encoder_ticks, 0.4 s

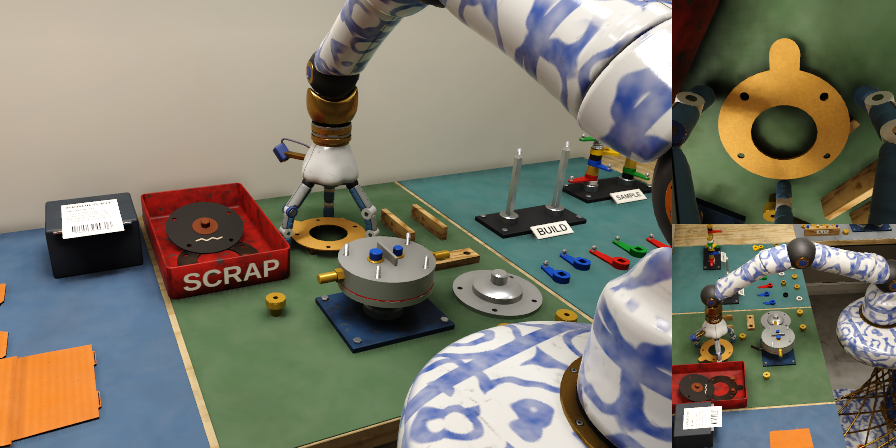R joints 6 64 -7 63 8 54 79, 652 -103 17, 0 0 -100, -6 -100 0, 135, tips 0 -76 147, 66 38 147, -65 38 146. Torso joints 573. Base. Camera -65 379 429, 75 -52 -42, -56 -83 3
2118,2772,1965,2762,2139,2662,2948,135,0,-76,147,66,38,147,-65,38,146,573,0,0,2048

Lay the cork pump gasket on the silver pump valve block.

2118,2772,1965,2762,2139,2662,2948,112,0,-63,147,55,31,147,-54,32,146,573,0,0,2048
